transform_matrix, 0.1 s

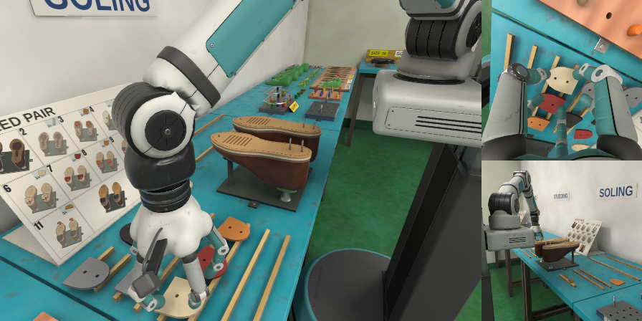R 401 570 864, 0 0 -100, 87 -50 0, 68, tips 0 -42 146, 40 -13 147, 25 34 147, -25 34 147, -40 -13 147. Base. Camera 208 773 1209, 36 -80 -48, -91 -40 -1
matrix: 0.498 0.867 0.003 0.401 0.867 -0.498 0.001 0.570 0.002 0.002 -1.000 0.864; gripper: 0.068; thumb: 0.000 -0.042 0.146; index: 0.040 -0.013 0.147; middle: 0.025 0.034 0.147; ring: -0.025 0.034 0.147; little: -0.040 -0.013 0.147
base: 0.000 0.000 0.000

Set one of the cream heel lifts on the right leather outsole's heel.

matrix: 0.502 0.865 0.002 0.402 0.865 -0.502 0.000 0.571 0.002 0.002 -1.000 0.847
